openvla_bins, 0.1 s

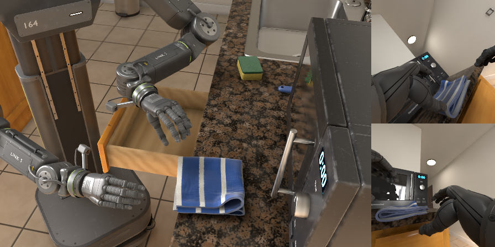R -107 143 765, 95 23 23, 26 -10 -96, 66, tips 13 0 105, 18 78 106, 4 79 105, -11 79 102, -23 80 90. L -32 36 792, 43 90 3, -43 18 88, 65, tips 12 0 104, 18 -78 105, 3 -79 105, -11 -79 102, -24 -80 90. Camera 1545, 2 -74 -67

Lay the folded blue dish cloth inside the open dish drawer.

133 129 127 114 123 130 208 128 128 128 128 128 128 128 128 128 128 128 128 128 128 128 128 132 131 125 126 123 206 128 128 128 128 128 128 128 128 128 128 128 128 128 128 128
